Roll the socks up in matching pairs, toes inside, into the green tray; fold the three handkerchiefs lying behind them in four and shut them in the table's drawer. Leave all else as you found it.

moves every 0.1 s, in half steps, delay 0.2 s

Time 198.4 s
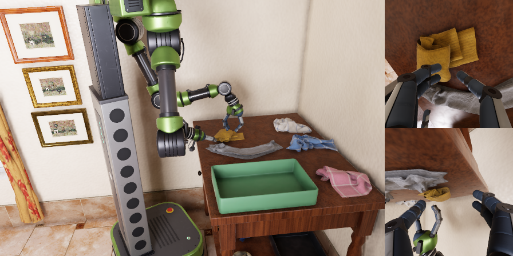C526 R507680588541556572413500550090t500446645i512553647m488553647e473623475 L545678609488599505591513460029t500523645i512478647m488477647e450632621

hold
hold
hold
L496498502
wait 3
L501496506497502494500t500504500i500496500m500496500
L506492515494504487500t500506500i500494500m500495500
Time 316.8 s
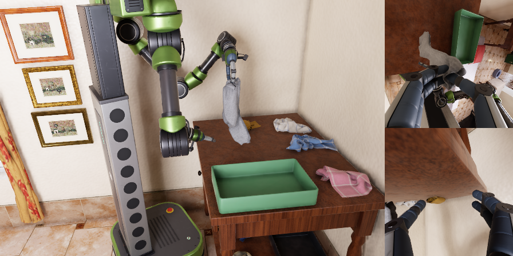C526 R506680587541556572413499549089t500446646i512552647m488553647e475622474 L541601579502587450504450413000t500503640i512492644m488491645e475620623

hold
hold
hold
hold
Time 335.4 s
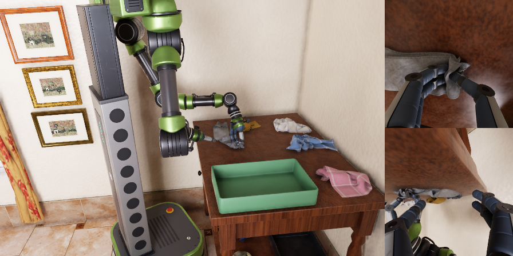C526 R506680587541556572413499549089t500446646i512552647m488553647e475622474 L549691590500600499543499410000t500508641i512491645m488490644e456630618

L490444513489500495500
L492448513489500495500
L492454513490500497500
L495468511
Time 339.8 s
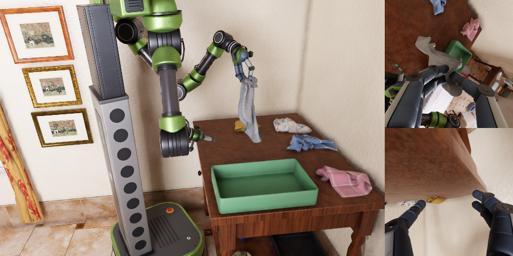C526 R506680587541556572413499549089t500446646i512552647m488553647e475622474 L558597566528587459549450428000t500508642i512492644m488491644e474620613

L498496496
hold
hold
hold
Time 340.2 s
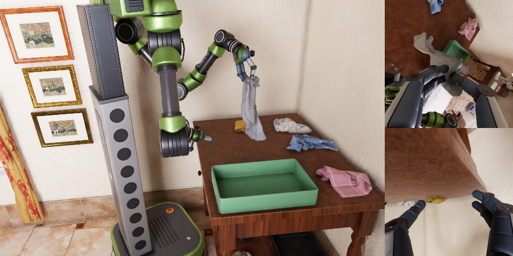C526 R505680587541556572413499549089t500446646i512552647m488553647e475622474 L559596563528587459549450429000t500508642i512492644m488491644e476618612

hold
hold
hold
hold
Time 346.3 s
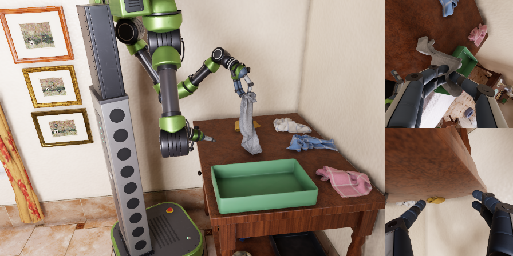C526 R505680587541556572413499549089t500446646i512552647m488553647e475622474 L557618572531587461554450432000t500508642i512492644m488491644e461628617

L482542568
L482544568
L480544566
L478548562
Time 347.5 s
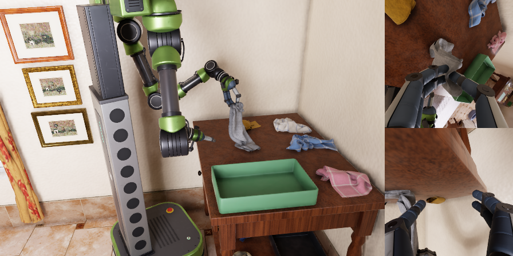C526 R505680587541556572413500549089t500446646i512552647m488553647e475622474 L547641601530588463555452431000t500508642i512492644m488491644e443635626

L462556544505500505500
L461558542505500505500
L461558540507500505500
L459558539507500505500
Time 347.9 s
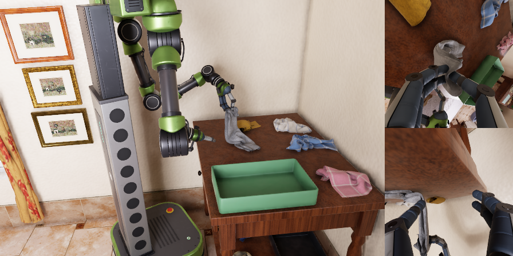C526 R505680587541556572413500549089t500446646i512552647m488553647e475622474 L542650608528589464555454430000t500508642i512492644m488491644e436636626

L457558539507500505500
L457558539505500505500
L457558539505500505500
L457558539507500505500i500519490
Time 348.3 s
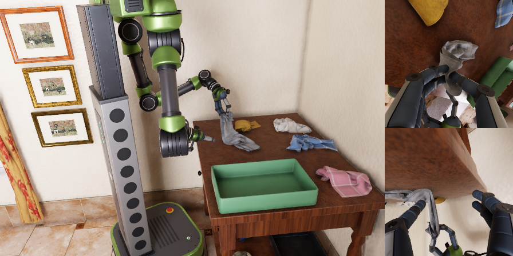C526 R505680587541556572413500549089t500446646i512552647m488553647e475622474 L536659614526591468557459429000t500508642i512492644m488491644e430637626

L457558539507500507500
L455558539509500507500
L457556539509500507500
L457556539509500507500
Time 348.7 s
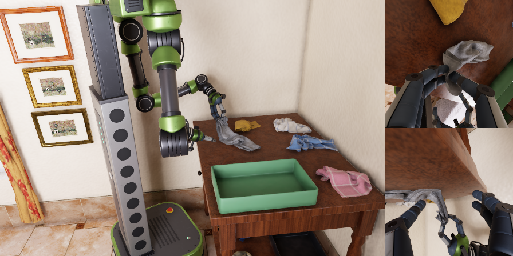C526 R505680587541556572413500549089t500446646i512552647m488553647e475622474 L529669620523593471558463427000t500508642i512492644m488491644e425637625

L457554539509500507500
L457554537509500507500
L459548535
L462544530507500505500
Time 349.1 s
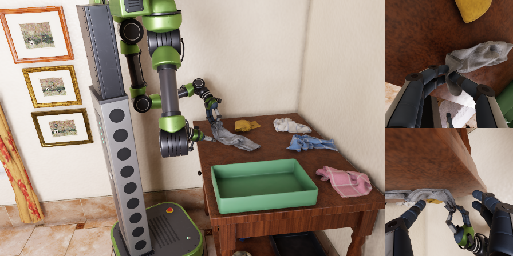C526 R505680587541556572413500549089t500446646i512552647m488553647e475622474 L523678626520595475559468426000t500508642i512492644m488491645e421637624

L469536526505500505500
L475528519505500505500
L484518512
hold
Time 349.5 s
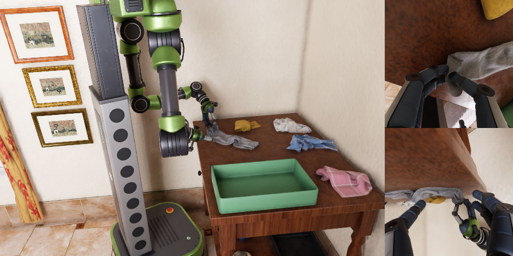C526 R505680587541556572413500549089t500446646i512552647m488553647e475622474 L518684631517596478560472425000t500508642i512492644m488491645e418637623

hold
L496500502
hold
hold
hold
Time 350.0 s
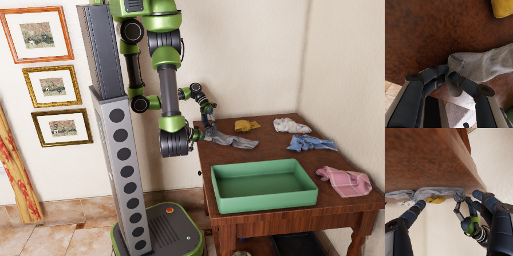C526 R505680587541556572413500549089t500446646i512552647m488553647e475622474 L516686632516597480560474424000t500508642i512492644m488491645e418637622

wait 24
L500498498505498505500
L502496496513498510500
L503494494520498517500
L505492495526496521500
L505492493529496524500t500478487
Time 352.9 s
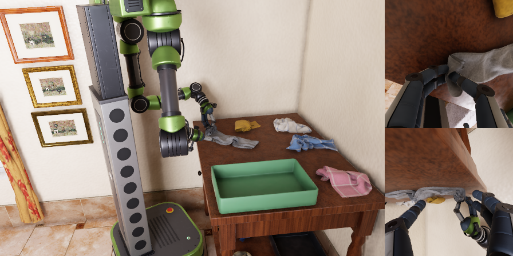C526 R505680587541556572413500549089t500446646i512552647m488553647e475622474 L516686632514597482561477424000t500508642i512492644m488491645e418637623

L507490493531496524500m500520490
L507492491533496526500
L505494491533496526500
L507496491533498526500
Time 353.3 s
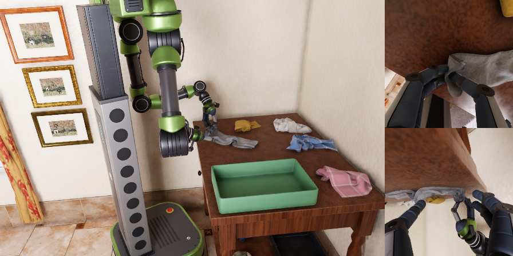C526 R505680587541556572413500549089t500446646i512552647m488553647e475622474 L517685632503600496564495423000t500508641i512491645m488491645e421637624

L505496491531500526500
L507496491531500526500
L507496489531500526500
L507498489531500526500
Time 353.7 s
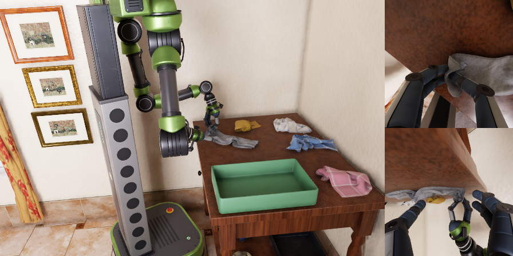C526 R505680587541556572413500549089t500446646i512552647m488553647e475622474 L518685631489598514564518425000t500507641i512491645m488491645e428637625

L507498489531500526500
L507500489531500528500
L507500489533500528500
L510502487533500528500
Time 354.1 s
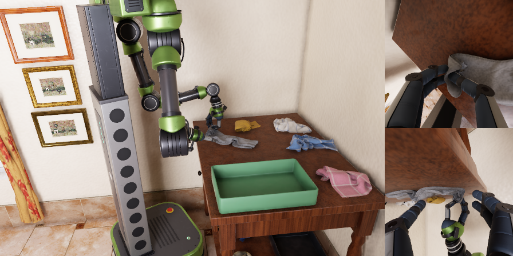C526 R505680587541556572413500549089t500446646i512552647m488553647e475622474 L519684629475592530560539430000t500507641i512491645m488491645e436636624

L510502487533500526500
L512504485531500526500
L510504485531500526500
L512506483531500526500
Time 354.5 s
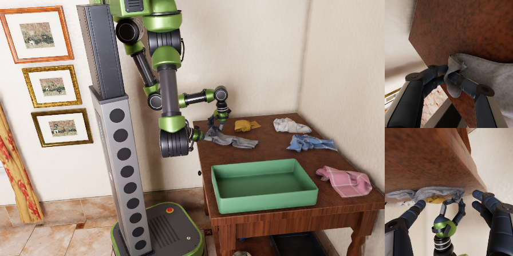C526 R505680587541556572413500549089t500446646i512552647m488553647e475622474 L520685628462581545552559439000t500506641i512491645m488490645e446634621

L512506483531500526500
L512506485527500523500
L510506487524500519500t500480489
hold
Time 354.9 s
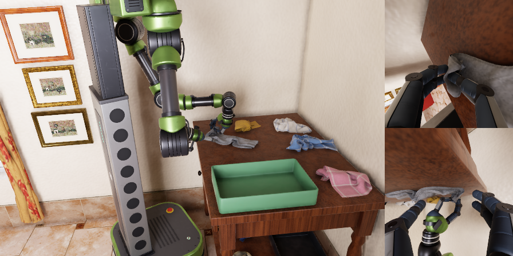C526 R505680587541556572413500549089t500446646i512552647m488553647e475622474 L522685626451566557543575450000t500506640i512491645m488490645e457630617

Li500521489
hold
hold
L498498500500500500500
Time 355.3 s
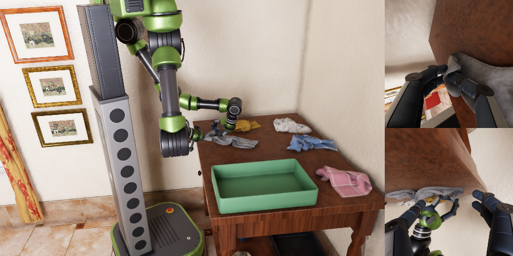C526 R506680587541556572413499549089t500446646i512552647m488553647e475622474 L523686624446555564536584458000t500505640i512490645m488490645e464626614

hold
hold
L500500496491500493500
L503502492484500486500
L505504493474500479500
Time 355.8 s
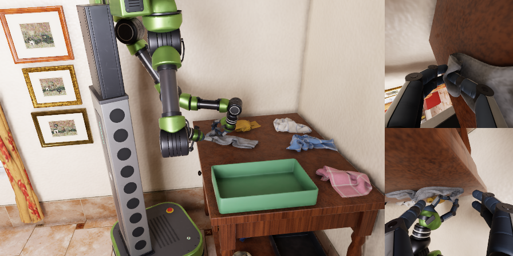C526 R506680587541556572413499549089t500446646i512552647m488553647e475622474 L523686624446555564536584459000t500505640i512490645m488490645e464626614

L503504494471500476500i500521489
L502500496467500472500t500487494i500515493m500515493
L500496498465500470500t500500501i500504498m500504498
L500494498469500472500t500509505i500496501m500496501
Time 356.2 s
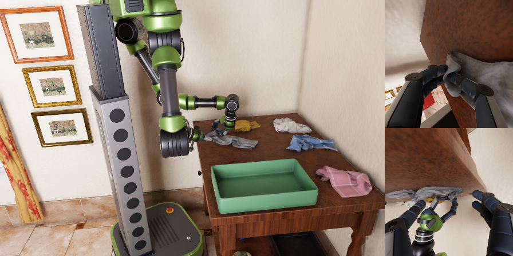C526 R505680587541556572413499549089t500446646i512552647m488553647e475622474 L524687623452568556544574448000t500506640i512490645m488490645e459628616

L498494500473500477500t500511505i500495501m500495501
L498496502476500481500t500510504i500494501m500495501
L498498502478500481500
L498498502478500481500t500501500i500498500
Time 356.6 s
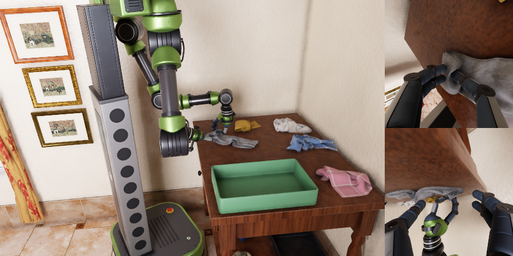C526 R505680587541556572413500549089t500446646i512552647m488553647e475622474 L525687622463582543553557437011t500514645i512487646m488486646e451632619

L498498502478500481500
L496498502476500481500
L498500500476500479500t500502500i500498500m500498500
L498500500476500479500
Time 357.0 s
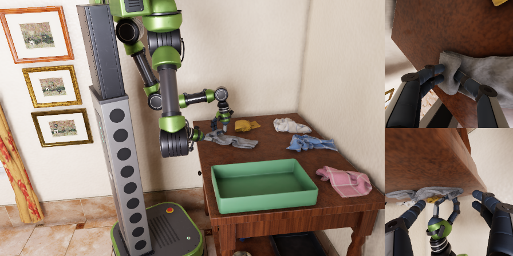C526 R505680587541556572413499549089t500446646i512552647m488553647e475622474 L525687622471590533558544431016t500517646i512484647m488484647e445634621

L500500498478500479500t500504500i500497500m500496500
L500498498478500481500i500497500
L500498496478500481500t500503500i500497500m500497500
L500498496478500481500t500503500i500497500m500497500
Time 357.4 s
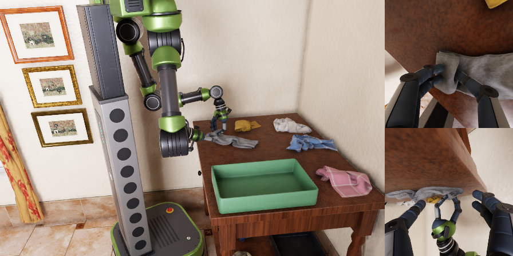C526 R505680587541556572413500549089t500446646i512552647m488553647e475622474 L525687621482596522562528427021t500520646i512482647m488482647e439635623

L500498496482500484500
L500498498487500488500
Li500499500
hold
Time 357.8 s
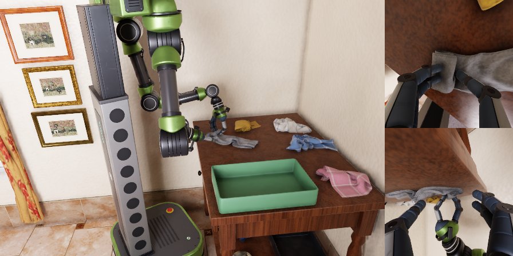C526 R505680587541556572413500549089t500446646i512552647m488553647e475622474 L526687621491599511564514425027t500523646i512479647m488478647e434636624

hold
hold
L496494502487500490500t500501500i500499500m500499500
L496488503476500481500
L493478505474500479500
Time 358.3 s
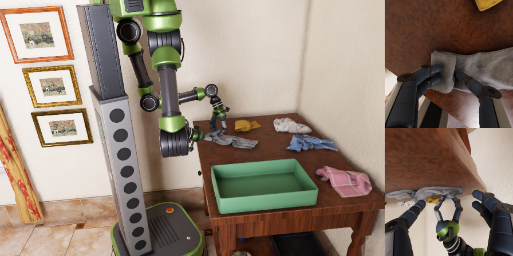C526 R505680587541556572413500549089t500446646i512552647m488553647e475622474 L526687620493599509564511424028t500523646i512478647m488478647e433636624

L491470507480500481500
L484470516
L477474523m500499500
L475486527493500495500
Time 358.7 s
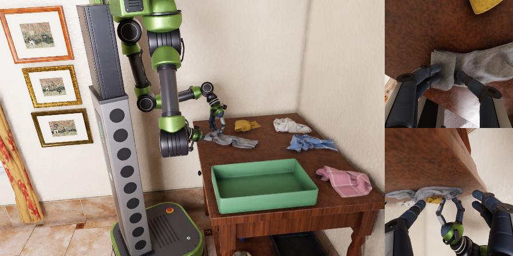C526 R505680587541556572413500549089t500446646i512552647m488553647e475622474 L526684621503600497565496424030t500524646i512477647m488477647e428637625

L475498527487500490500
L477508525482500486500
L479510524480500481500
L484508516484498486500
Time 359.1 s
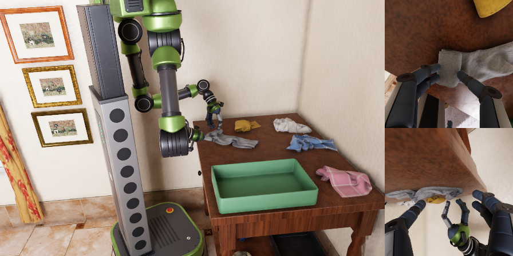C526 R505680587541556572413500549089t500446646i512552647m488553647e475622474 L522682625506599492564490424030t500524646i512477647m488476647e424637624

hold
hold
hold
hold
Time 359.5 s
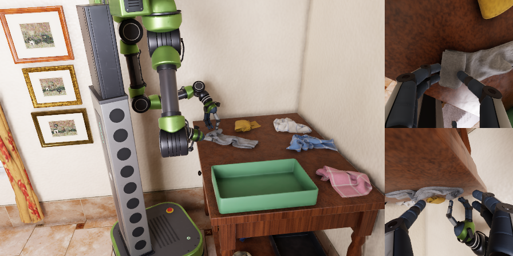C526 R505680587541556572413500549089t500446646i512552647m488553647e475622474 L520683627513598484564479426030t500524646i512477647m488476647e420637623

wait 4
L495510505491502491500t500501500i500499500
L493522509482502482500t500502500i500497500m500498500
L491532511476502479500
L491534507478500479500t500500499i500501500m500501500
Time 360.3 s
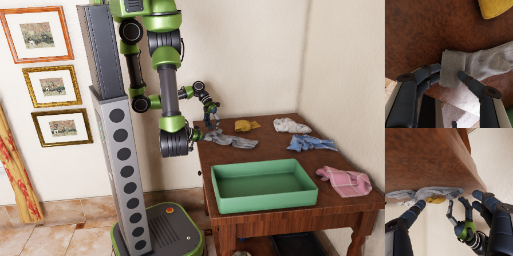C526 R505680587541556572413500549089t500446646i512552647m488553647e475622474 L520683627514597483564478426031t500524646i512477647m488476647e419637623

L496528503484500486500i500501500m500501500
L498522502489500489500t500497500i500504500m500503500
L500512500493500493500t500494499i500504499m500504499
L500506498493500493500t500498500i500503500m500504500
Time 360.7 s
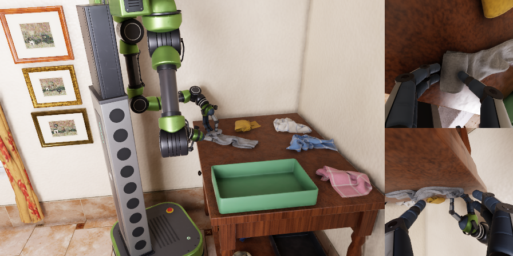C526 R505680587541556572413500549089t500446646i512552647m488553647e475622474 L519688628524593472560463429032t500525645i512476647m488476647e417637622

L502502496t500495499i500505499m500505499
L502502496493500493500t500487496i500511497m500511497
L502502496491500493500t500476490i500519493m500519493
L500500496489500491500t500473485i500523490m500523490
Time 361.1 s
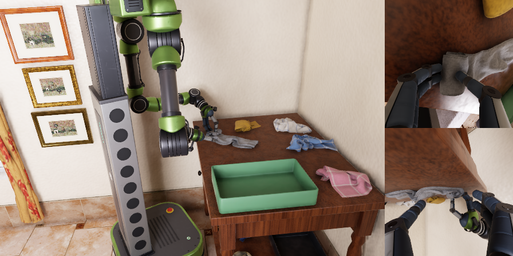C526 R505680587541556572413500549089t500446646i512552647m488553647e475622474 L520690628527591468558458431024t500521645i512480646m488480646e417637622

L500500496487500490500t500480489i500518493m500518493
L500500496487500488500t500486493i500513495m500513495
Lt500491497i500509498m500508498
Lt500494499i500506499m500505499
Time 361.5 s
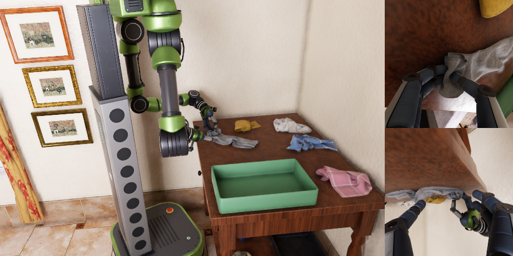C526 R505680587541556572413500549089t500446646i512552647m488553647e475622474 L520690627531588463556452433001t500508640i512490643m488490643e416637622

Lt500495499i500505499
L498500500t500492497i500507498m500508498
Lt500481490i500516493m500517493
Lt500477486i500520490m500520490
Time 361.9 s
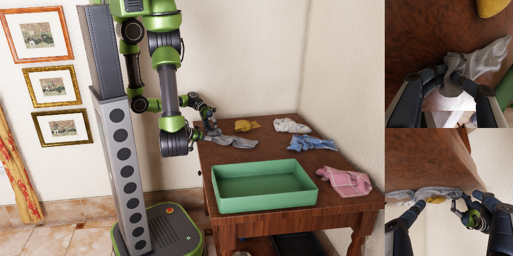C526 R505680587541556572413500549089t500446646i512552647m488553647e475622474 L521690627534585460555447435003t500510642i512490645m488490645e416637622

Lt500477486
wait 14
L500496498503500504500
L502492496511500509500
L505486495518500516500
L505482493524500521500
L507482491527498523500
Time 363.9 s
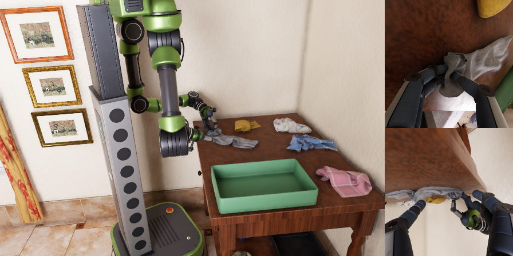C526 R505680587541556572413500549089t500446646i512552647m488553647e475622474 L521690627533586461556449434001t500509642i512491644m488491644e416637622

L507480489529498526500
L509482489531498526500
L509482489531498526500
L509482489531498526500
